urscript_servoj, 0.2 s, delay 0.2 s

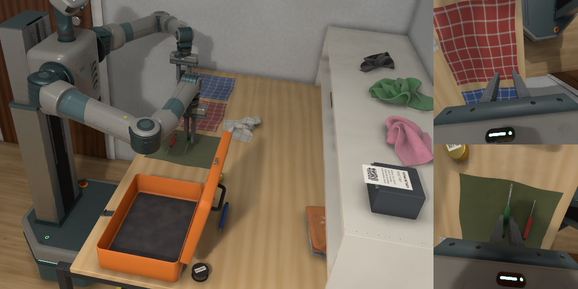R joints 82 20 -80 103 -96 98 -7, 563 -26 59, 1 0 -100, -100 1 -1, 14. L joints 81 71 -72 131 94 -98 -30, 438 364 97, 0 -1 -100, -100 0 0, 36. Torso joints 588. Base. Camera 875 -1472 1068, -11 81 -57, 98 18 6
servoj([1.4391, 0.3458, -1.4046, 1.8034, -1.6757, 1.7137, -0.1249]) # right
rq_move(228) # right
servoj([1.4069, 1.2393, -1.2616, 2.2833, 1.6322, -1.7175, -0.5306]) # left
rq_move(184) # left
set_torso([0.588])
set_base([0.000, 0.000, 0.0000])

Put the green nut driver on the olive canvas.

servoj([1.4024, 0.2934, -1.4284, 1.9052, -1.6981, 1.7072, 0.0266]) # right
rq_move(255) # right
servoj([1.4073, 1.2382, -1.2617, 2.2833, 1.6318, -1.7181, -0.5295]) # left
set_base([0.000, 0.000, -0.0001])
